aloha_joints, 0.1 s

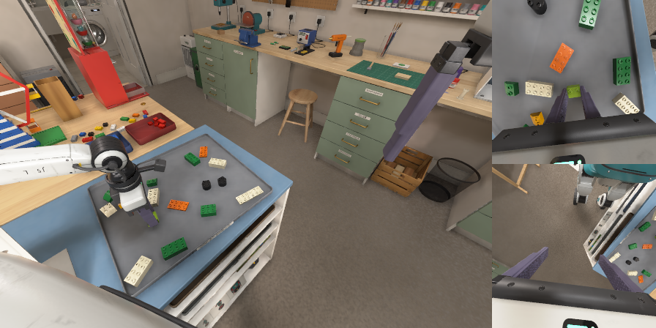R joints 109 36 -73 97 -69 115 -111, 410 -162 1188, 0 0 -100, 0 100 0, 128. L joints 43 84 -66 117 -105 72 -5, 337 403 832, 0 0 -100, -64 -77 0, 30. Torso joints 396. Base. Head 20 45. Camera 147 28 1367, 66 24 -71, 34 -94 0
[0.747, 1.461, -1.149, 2.044, -1.839, 1.257, -0.090, 0.24, 1.905, 0.623, -1.268, 1.701, -1.203, 2.011, -1.937, 1.00, 0.396, 0.000, 0.000, 0.000, 0.348, 0.787]

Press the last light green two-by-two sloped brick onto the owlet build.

[0.793, 1.496, -1.101, 2.080, -1.775, 1.331, -0.102, 0.16, 1.905, 0.623, -1.268, 1.702, -1.203, 2.010, -1.937, 1.00, 0.396, 0.000, 0.000, 0.000, 0.345, 0.786]
